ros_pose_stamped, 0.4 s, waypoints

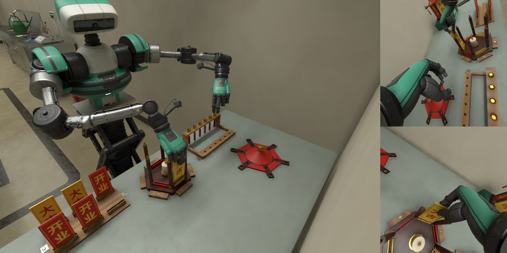R 601 -35 170, -2 10 -99, 100 -8 -3, 0, tips 15 39 124, 24 50 126, 7 52 125, -10 43 56, -22 42 51. L 536 272 242, 0 0 -100, -58 81 0, 34, tips 15 -22 124, 24 -71 125, 6 -71 126, -10 -40 66, -21 -39 59. Base. Camera 1018 -415 689, -57 61 -55, 73 68 -1
right_pose: {position: {x: 0.6014, y: -0.0352, z: 0.1698}, orientation: {x: -0.735, y: -0.677, z: -0.026, w: 0.045}}
right_gripper: {position: 0.0000}
right_thumb: {thumb_x: 0.0153, thumb_y: 0.0392, thumb_z: 0.1237}
right_index: {index_x: 0.0244, index_y: 0.0505, index_z: 0.1257}
right_middle: {middle_x: 0.0066, middle_y: 0.0521, middle_z: 0.1250}
right_ring: {ring_x: -0.0103, ring_y: 0.0427, ring_z: 0.0560}
right_little: {little_x: -0.0220, little_y: 0.0417, little_z: 0.0508}
left_pose: {position: {x: 0.5359, y: 0.2721, z: 0.2421}, orientation: {x: 0.305, y: -0.952, z: 0.000, w: 0.002}}
left_gripper: {position: 0.0335}
left_thumb: {thumb_x: 0.0152, thumb_y: -0.0223, thumb_z: 0.1244}
left_index: {index_x: 0.0237, index_y: -0.0710, index_z: 0.1251}
left_middle: {middle_x: 0.0058, middle_y: -0.0708, middle_z: 0.1256}
left_ring: {ring_x: -0.0102, ring_y: -0.0405, ring_z: 0.0657}
left_little: {little_x: -0.0212, little_y: -0.0394, little_z: 0.0594}
base: {forward: 0.0000, left: 0.0000, turn_left: 0.000}

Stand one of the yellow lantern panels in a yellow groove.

right_pose: {position: {x: 0.6013, y: -0.0343, z: 0.1646}, orientation: {x: -0.734, y: -0.677, z: -0.026, w: 0.045}}
right_thumb: {thumb_x: 0.0240, thumb_y: 0.0833, thumb_z: 0.0946}
right_index: {index_x: 0.0153, index_y: 0.0246, index_z: 0.1108}
right_middle: {middle_x: 0.0036, middle_y: 0.0302, middle_z: 0.1108}
right_ring: {ring_x: -0.0104, ring_y: 0.0430, ring_z: 0.0560}
right_little: {little_x: -0.0215, little_y: 0.0417, little_z: 0.0507}
left_thumb: {thumb_x: 0.0149, thumb_y: -0.0218, thumb_z: 0.1243}
left_index: {index_x: 0.0243, index_y: -0.0714, index_z: 0.1259}
left_middle: {middle_x: 0.0057, middle_y: -0.0708, middle_z: 0.1256}
left_ring: {ring_x: -0.0103, ring_y: -0.0404, ring_z: 0.0652}
left_little: {little_x: -0.0215, little_y: -0.0395, little_z: 0.0588}
base: {forward: 0.0001, left: 0.0002, turn_left: 0.000}
